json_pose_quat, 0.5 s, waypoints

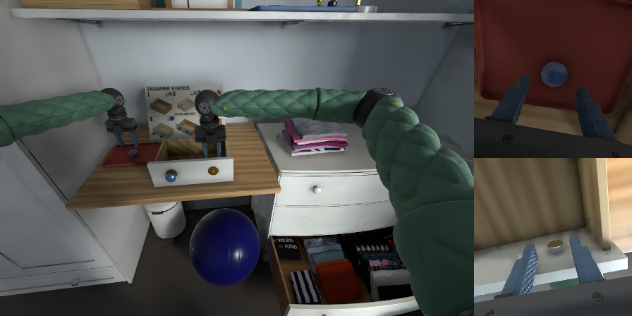R 765 -94 112, 0 0 -100, -15 -99 0, 40. L 1007 263 80, 0 0 -100, -20 -98 0, 56. Base. Camera 151 -23 533, 78 -22 -58, -27 -96 0
{"right": {"position": [0.765, -0.094, 0.112], "rotation": [0.000, -0.997, 0.076, -0.002], "gripper": 0.040}, "left": {"position": [1.007, 0.263, 0.080], "rotation": [0.001, 0.995, -0.101, 0.001], "gripper": 0.056}, "base": [0.000, 0.000, 0.000]}

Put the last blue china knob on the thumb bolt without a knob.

{"right": {"position": [0.754, -0.092, 0.067], "rotation": [0.000, -0.997, 0.074, 0.001]}, "left": {"position": [1.008, 0.260, 0.031]}}
